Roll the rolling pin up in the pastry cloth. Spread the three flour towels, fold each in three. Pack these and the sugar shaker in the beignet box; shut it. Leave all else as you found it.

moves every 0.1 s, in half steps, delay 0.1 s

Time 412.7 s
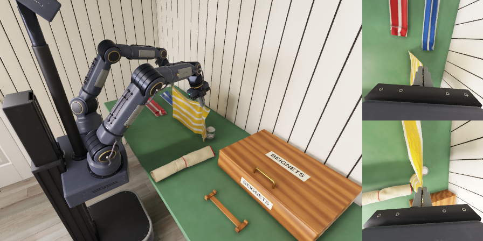C534 R527634488529594518580466550003e468567413 L482634561529594519580466550002e409563498

R476518488 L476516488
R475516489 L476516488
R473516487 L473518487
R475518489 L473516487
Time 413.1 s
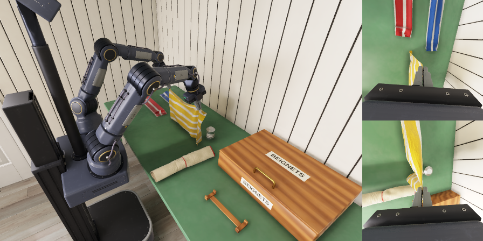C534 R522638486529594518580466549003e466565410 L477638558529594519580466550002e406561496

R475516489 L475516489
R471514491 L471516491
R468514493 L469514495
R466514495 L468514496
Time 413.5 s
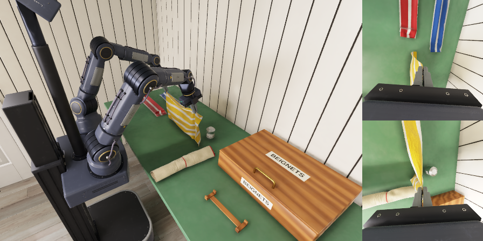C534 R517642484529594518580466550003e463563408 L471642556529594519580466550002e402558495

R468514496 L466514495
R466514495 L466514495
R466514495 L466514495
R466514495 L466514495
